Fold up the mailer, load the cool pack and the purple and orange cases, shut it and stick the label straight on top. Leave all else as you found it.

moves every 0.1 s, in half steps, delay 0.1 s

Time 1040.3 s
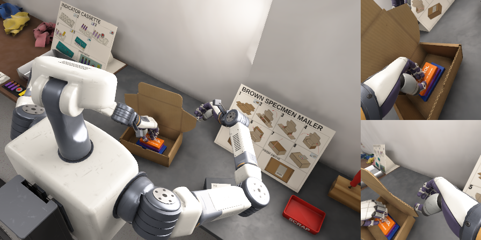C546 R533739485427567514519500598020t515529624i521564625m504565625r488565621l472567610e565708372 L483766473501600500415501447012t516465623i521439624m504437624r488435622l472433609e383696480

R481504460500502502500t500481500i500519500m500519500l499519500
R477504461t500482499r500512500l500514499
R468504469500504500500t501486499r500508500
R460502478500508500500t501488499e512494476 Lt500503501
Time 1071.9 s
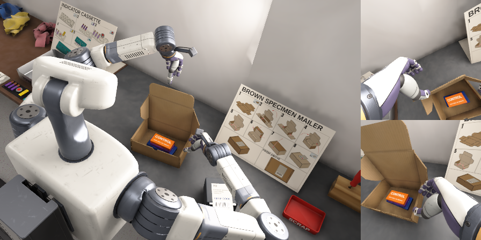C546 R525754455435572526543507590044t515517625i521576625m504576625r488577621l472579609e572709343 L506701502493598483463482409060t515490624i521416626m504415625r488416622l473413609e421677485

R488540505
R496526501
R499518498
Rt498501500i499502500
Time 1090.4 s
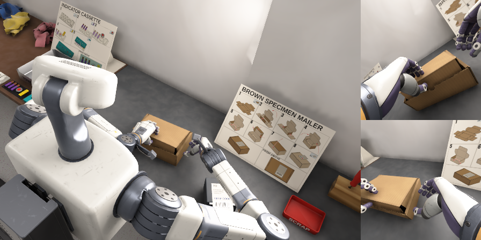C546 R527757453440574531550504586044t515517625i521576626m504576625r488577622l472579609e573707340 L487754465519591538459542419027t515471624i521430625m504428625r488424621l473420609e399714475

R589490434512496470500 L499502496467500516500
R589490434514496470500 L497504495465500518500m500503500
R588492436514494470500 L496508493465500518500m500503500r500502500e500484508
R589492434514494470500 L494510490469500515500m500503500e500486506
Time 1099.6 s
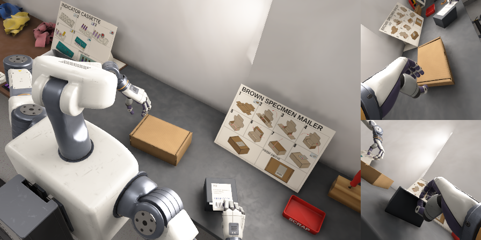C546 R558763394501547588501412547000t518536607i519554608m506543574r490540566l479539559e546710281 L469744490500600499401500511031t515476624i521430625m504430625r488429621l473427609e367683477

Rt500500499i500498499
Rt500502498i500496497m500500499r500500498l500500499
Rt500504497i501494496m500500497r500500497l500500498
Rt501506497i502493496l501500497
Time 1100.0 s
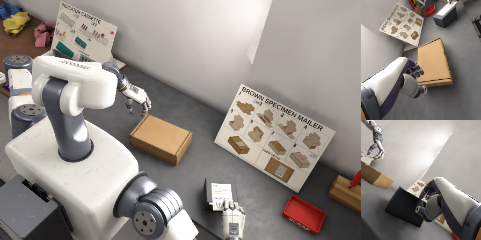C546 R558763394501547588501412547000t518536606i519553608m506543574r490540566l479539559e546710281 L469744491500600499401500511031t515476624i521430625m504430625r488429621l473427609e367683477

Rm500500497r500500497
Rm500500497r500500497l501501497
Rm500500497
Rm500500497r500500497l500500498
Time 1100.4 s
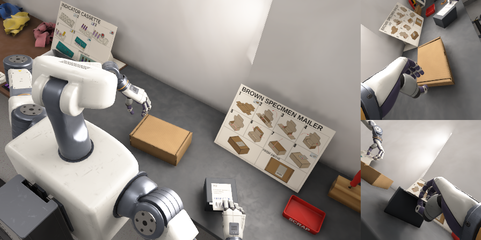C546 R558763394501547588501412547000t518537606i521553608m506543570r491540562l480539555e546710281 L469744490500600499401500511031t515476624i521430625m504430625r488429621l473427609e367683477

Rm500500497r500500497l500500498
Rm500500497l500500498
Rm500500497r499501497l500501498e511492505
Rm500500497e528482513
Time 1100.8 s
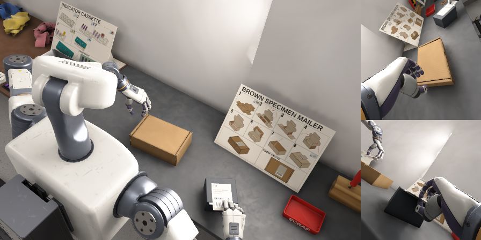C546 R558763394501547588501412547000t518537606i521553608m506544566r491540559l479540553e546710281 L469744490500600499401500511031t515476624i521430625m504430625r488429621l473427609e367683477

Re539474518
R498504500m500501498r500501499l500501499e540472520
Re538474522
Re535476523
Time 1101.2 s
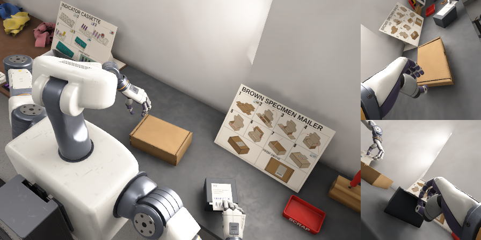C546 R558763394501547588501412547000t518537606i521553608m506544563r490541557l479541551e553705284 L469744490500600499401500511031t515476624i521430625m504430625r488429621l473427609e367683477

Rr500501499e532478522
Re529480524
Re527482523
Re525484523
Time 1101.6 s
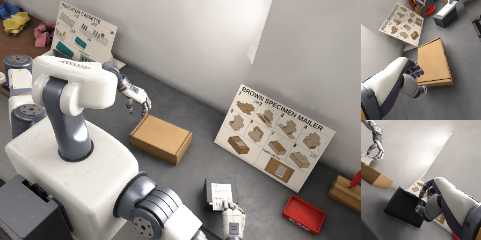C546 R558763394501547589501411547000t518537606i521553608m506545563r490542556l478541551e559701289 L469743490500600500401500511031t515476624i521430625m504430625r488429621l473427609e367682477

Re522486520
Re520486519
R498502500e518486519 L501500502500502500500
R498492500499500498500e514482512 L514506510500514500500
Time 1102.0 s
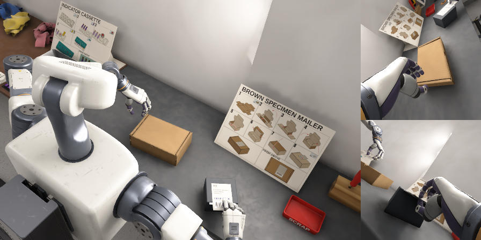C546 R558763394501547588501412547000t518537606i521553608m506545563r490542556l478541551e564698293 L469744491500600499401500511031t515476624i521430625m504430625r488429621l473427609e367683477

R498478500 L531512518500526500500
R498460500 L540518522500532500500
R499444498t502505498i500494497r500501499l500501500 L541518525502534500500
R499428496 L539516524502534500500
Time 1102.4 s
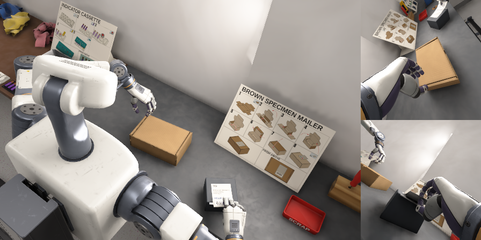C546 R558758395501547588501412547000t518538605i521550607m506545563r490542556l478541551e566693294 L475746494500600499404500528031t515476624i521430625m504430625r488429621l473427609e374685480

R498418500t501505498 L540516522500534500500
R493422513t501506498i499495497 L527512515500522500500
R483434527501504502500 L513506507500510500500
R465458551501510502500
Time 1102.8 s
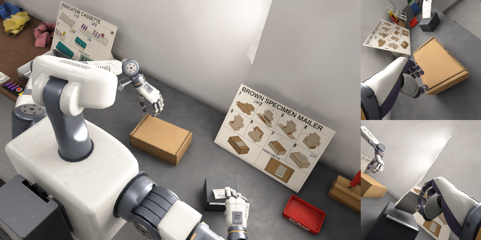C546 R557743396502547588501412547000t518538606i520550607m506545563r490543556l478542551e568680292 L482749498500600500411500546031t515476624i521430625m504430625r488429621l473427609e387689483

R447476573501514502500
R436490591501516502500
R433496595501518502500
R432500596501518504500
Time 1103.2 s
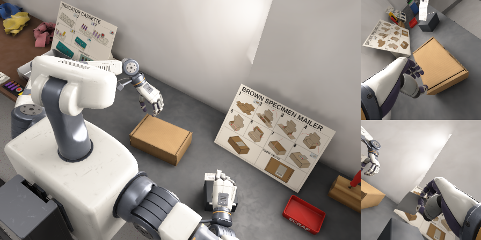C546 R547738410510547588507412546000t518538606i519550608m506545563r490543556l478542551e567688294 L481749498500600500411500546031t515476624i521430625m504430625r488429621l473427609e387689483

R430498598501518504500e473630559
R431496596501516502500
R431498596501518502500
R432500596500518502500
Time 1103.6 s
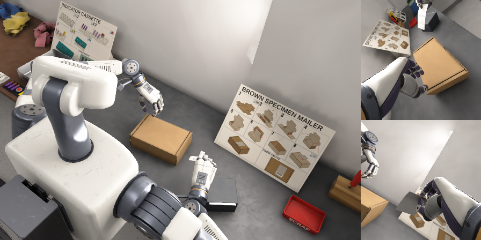C546 R533738430519546587515411544000t518538606i519550608m506545563r490543556l478542551e562714305 L481749498500600500411500546031t515476624i521430625m504430625r488429621l473427609e387689483

R432498596499518504500
R432498596500518502500
R430498598501518502500
R432498596501516502500e417562617
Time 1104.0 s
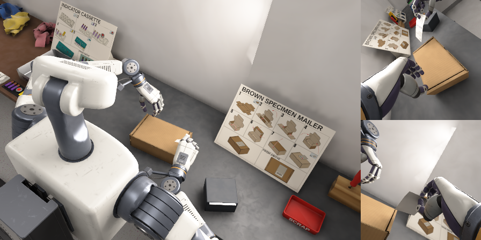C546 R520737449529547584522412542000t518538606i519550608m506545563r490543556l478542551e548737325 L482749498500600500411500546031t515476624i521430625m504430625r488429621l473427609e387689483

R432498596501516504500e415546617
R433498595501518504500e413532616
R434502591499516504500e420518614
R452518566500512502500e443506580
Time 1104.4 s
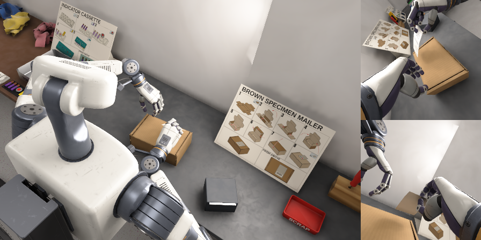C546 R507737468537547580529412538000t518538606i519550608m506545563r490543556l478542551e530747348 L482749498500600500411500546031t515476624i521430625m504430625r488429621l473427609e387689483

R474536539500506500500
R490532514
Rt503506497i501495497
R500502498
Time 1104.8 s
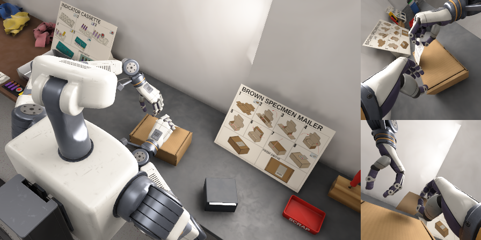C546 R502742476541547578531412536000t518538606i519550608m506545563r490543556l478542551e521748359 L481749498500600500411500546031t515476624i521430625m504430625r488429621l473427609e387689483

hold
hold
R503512497501496504500 L521502489
R506522493502492507500 L545506476
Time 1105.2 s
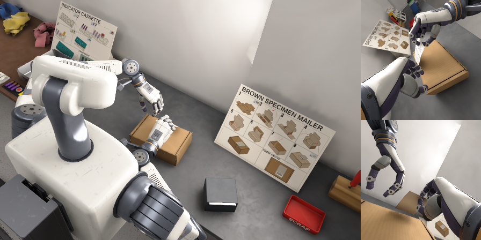C546 R502743476540547579531412537000t518538606i519550608m506545563r490543556l478542551e522748359 L482749498500600500411500546031t515476624i521430625m504430625r488429621l473427609e387689483

R504528491503492505500 L560508468
R499526489 L559508469e544504505
R493524486 L555508470500498500500e542500504
R489522485 L554506472
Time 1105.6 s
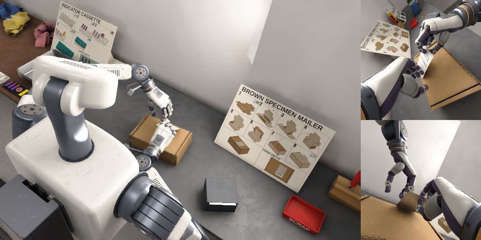C546 R502748474535547581532413537000t518538606i519550608m506545563r490543556l478542551e523748356 L493750492500600500411500546031t515476624i521430625m504430625r488429621l473427609e395690484

R491522485 L555508470
R495522486 L555508470
R498516491 L543520478
L526528486
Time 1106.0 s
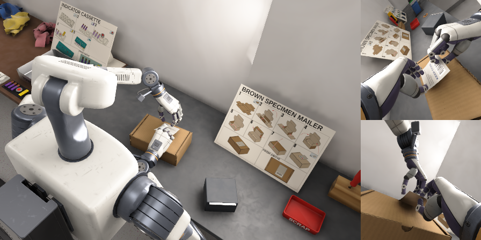C546 R501752471536547581532413537000t518538606i519550608m506545563r490543556l478542551e523749354 L504752486500600500411500546031t515476624i521430625m504430625r488429621l473427609e404692484

L510530494
L502524499
L500520500
R500500500 L500518498
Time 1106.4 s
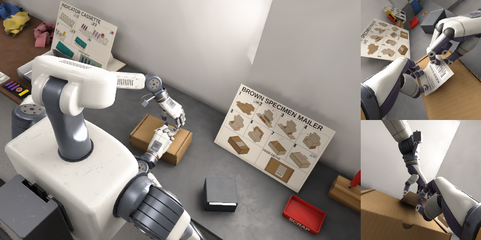C546 R500752471536547581532413537000t518538606i519550608m506545563r490543556l478542551e522749353 L506757485500600500411500546031t515476624i521430625m504430625r488429621l473427609e408695483

L500512498
hold
hold
Rt501503498i501497498 Lt499500501m499499501
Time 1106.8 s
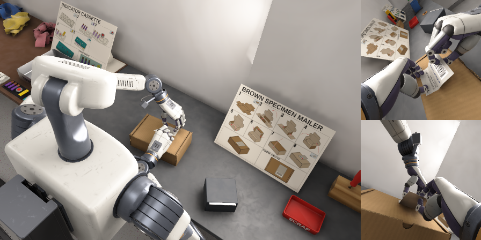C546 R500753471536547581532413537000t518538606i519550608m506545563r490543556l478542551e522749354 L506759485500600500411500545031t516477624i521430625m504431625r488429621l473427609e408696483

Rt500499500i500499500 Li500499500
Rt500498500i500502500 Lm499498501
Rt500496500i499505501
Rt500491500i498515500m500500502r500499502l500499501 Lt499501500
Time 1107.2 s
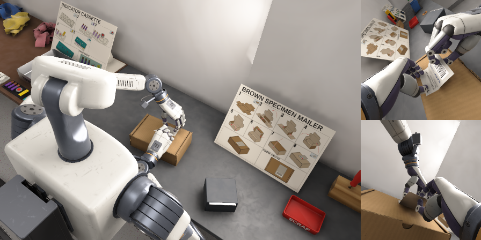C546 R500752471536547581532413537000t518537607i519551608m506545563r490543556l478542551e522749354 L506758485500600500411500546031t515476625i521429625m504431625r488429621l473427609e408696483

Rt499485500i498516500m500500506r500498506l501498505
Rt499485499m500499509r500499504l500498503 Lm500498501
Rt499488499r500497504l501498506
Rt499493499m500500505r500499505 Lm500497501
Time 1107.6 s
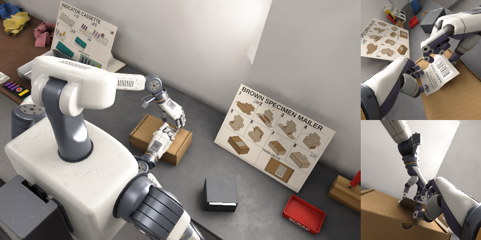C546 R500752471536547581532413537019t517522606i517567608m506544570r490541560l478540554e522749353 L506758485500600500411500546031t515477625i521429625m504431625r488429621l473427609e408695483

Rt501496499m500500503l501499504 L500508502500500500500
Rl500500502 Lm501497501
Rt501499500r500500502
Rt501500499l500500501
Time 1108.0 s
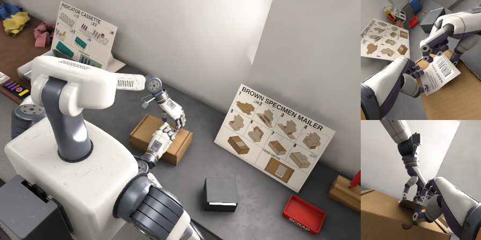C546 R500752471536547581532413537022t517519606i517568608m506543574r490540565l479539559e523749353 L506758485500600500411500545032t515477625i521429625m504430625r488429621l473427609e408696483

L498508501500500500500m500497501
Rt501501499 Lt498501500
Rt501501500 Lm500497501
Rt501501500
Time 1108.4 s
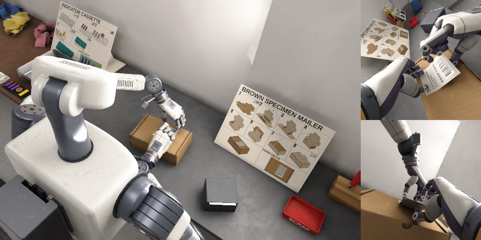C546 R500752471536547581532413537020t517520605i517568608m506543574r490540566l479539560e523749353 L506758485500600500411500545032t516476624i521429625m504430625r488429621l473427609e408696483

Rt501501500
Rt501502501 Lm499497501
Rt500502501
Rt500502500 Lt498502500
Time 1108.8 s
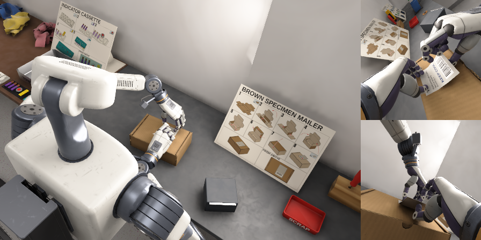C546 R500752471536547581532413537018t518522606i517568608m506543574r490540566l479539560e523749353 L506758485500600500411500545032t515476624i521429625m504430625r488429621l473427609e408696483

Rt500501500
Lt498502500
Rt499500501
L500508502
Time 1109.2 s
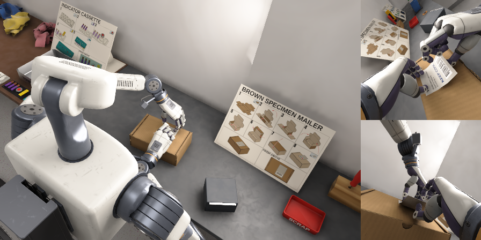C546 R500752471536547581532413537017t518524606i517568608m506543574r490540566l479539560e522749353 L506758485500600500411500545032t515476624i521429625m504430625r488429621l473427609e408696483

hold
R496500493
R489498477
R481492460 Lt498502500m500496501
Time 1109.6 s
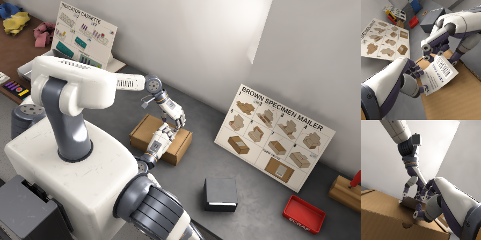C546 R500752470536547581532413537017t517523607i517568608m506543574r490540566l479539560e522749353 L506758485500600500411500545032t515477624i521429625m504430625r488429621l473427609e408696483

R475482451t500502500e502506468
R472474446t501503500e500506467 L499502498
R471468443e497504464 L496490493
R475474452e495504470 L490484481t500501500
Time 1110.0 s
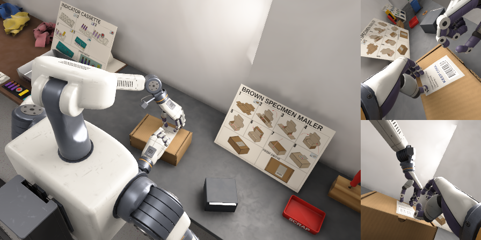C546 R495748459535547581532413537015t517525607i517568608m506543574r490540566l479539560e522750347 L506758485500600500411500545034t513478624i521429625m504428625r488429621l473427609e408696483

R486484474 L483490469t501499500m500501500e478486505
L483504469t502499500m500503499
L490518483
L496514493t501499500
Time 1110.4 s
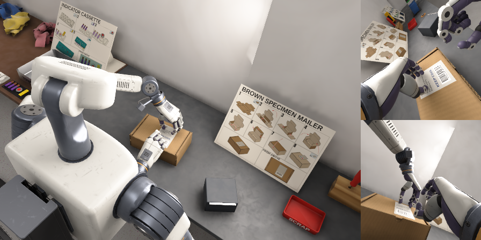C546 R492745454536547581532413537015t518526607i517568608m506543574r490540566l479539560e522751343 L503757479500600500411500545034t514478624i521429625m504428625r488429621l473427609e404694484

L494494490m500501500
L487484478
L482488465t500495499i500503500m500501500
L482504465t500499500i500501500
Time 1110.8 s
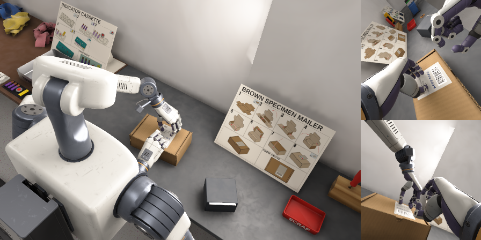C546 R492745455536547581532413537015t518526607i517568608m506543574r490540566l479539560e522751343 L502757476500600500411500545032t515477624i521429625m504429625r488429621l473427609e402694484

L490520481t500501500
L496516491i500499500
L496494491i500499500
L489482479
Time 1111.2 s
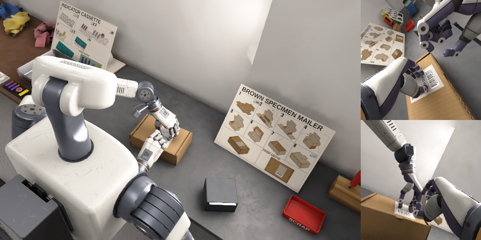C546 R492745455536547581532413537015t518526607i517568608m506543574r490540566l479539560e522751343 L500759472500600500411500545031t515477624i521430625m504430625r488429621l473427609e400694483

L482488467
L482506467e485494500
L490522481
L499522496
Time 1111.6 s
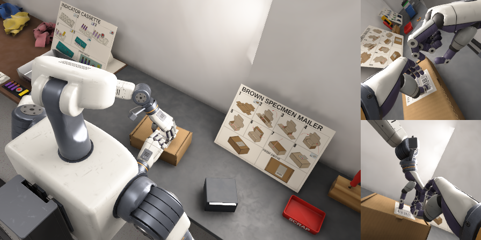C546 R492745454536547581532413537015t518526607i517568608m506543574r490540566l479539560e522751343 L497758467500600500411500545032t515477624i521430625m504430625r488429621l473427609e397693484

L500516500
Lt500499500
Lm500499500
Lm500499501
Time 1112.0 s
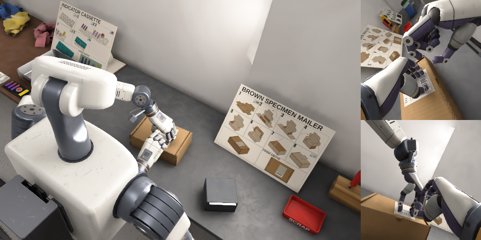C546 R492745454536547581532413537015t518526607i517568608m506543574r490540566l479539560e522751343 L497759466500600500411500545032t515477624i521430625m504430625r488429621l473427609e397694483

hold
Lm501499501
Lt500499501m501498501
hold
Lm500498501
R501502502 Lt499499500
hold
hold
Lm500498501
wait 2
L502500500500500500500
Lm499497501
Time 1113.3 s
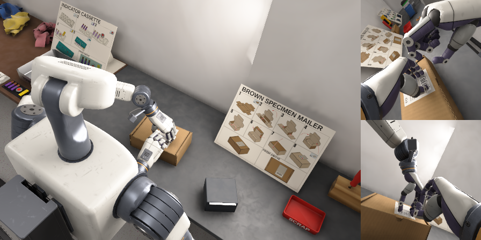C546 R492746455536547581532413537015t518526607i517568608m506543574r490540566l479539560e522751343 L497759466500600501411500545032t515477625i521430625m504430625r488429621l473427609e397694483

hold
L500502500
hold
L500504500t500501500m500499500
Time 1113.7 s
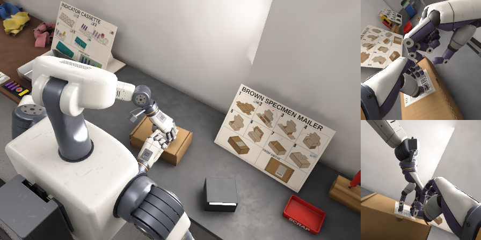C546 R492746455536547581532413537015t518526607i517568608m506543574r490540566l479539560e522751343 L497759467500600501411500545032t515476625i521430625m503429626r488429621l473427609e397694483

R498498500 L498508500
R499498498 L498510500498500501500
hold
L498510500m501500500
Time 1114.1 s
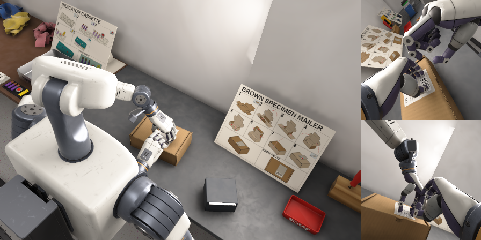C546 R492745454536547581532413537015t518526607i517568608m506543574r490540566l479539560e521751343 L497759467500600500411500545032t514476624i521430625m503429625r488429621l473427609e397694483

Lt501501500
hold
L498506500t501507500i500494500m500493501r500494500l500494500
L498484500t501517499i500486500m500483500r500488500l500488500
L491460502500498500500t501520499m500481500r500488500
L466446514500488500500t500511500m500488500r500491500l500494500
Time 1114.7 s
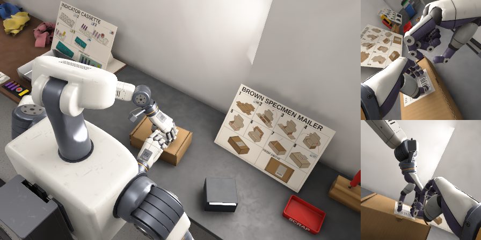C546 R492745454536547581532413537015t518526607i517568608m506543574r490540566l479539560e522751343 L496759466500600500411500545043t515482624i521424625m504423625r488424622l473421609e397693483

L434448527500476500500t500502500m500499500l500497500
L409454533500468500500t499497501m500504500
L400458537500466500500e388462476
L399462541500466500500e388458468
